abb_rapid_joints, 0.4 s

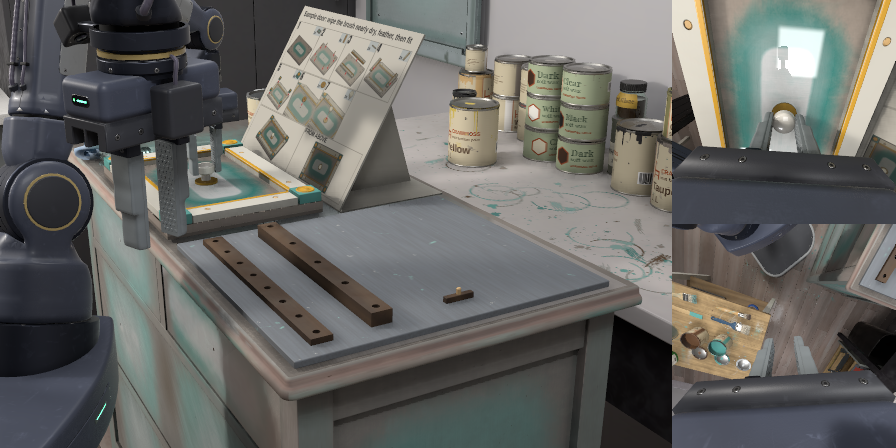R joints -12 2 13 92 -19 95 55, 353 -183 237, -1 0 -100, 50 86 -1, 26. L joints 42 2 -31 98 -5 60 -126, 163 584 51, 1 0 -100, 82 57 1, 28. Torso joints 572. Base. Camera 587 -814 480, -14 93 -35, 99 14 -1
T_ROB_R: MoveAbsJ [-12.1,1.9,13.2,91.5,-18.6,95.5,55.2], vmax, fine, tool0;
T_ROB_R: g_MoveTo 26.2;
T_ROB_L: MoveAbsJ [42.3,2.4,-30.6,98.4,-5.0,60.1,-125.9], vmax, fine, tool0;
T_ROB_L: g_MoveTo 28.0;
Set_torso [572.3];
Set_base [0.0,0.0,0.0];

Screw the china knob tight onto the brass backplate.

T_ROB_L: MoveAbsJ [42.3,2.4,-30.6,98.2,-5.0,60.4,-125.9], vmax, fine, tool0;
T_ROB_L: g_MoveTo 43.0;
Set_base [0.0,-0.1,0.0];
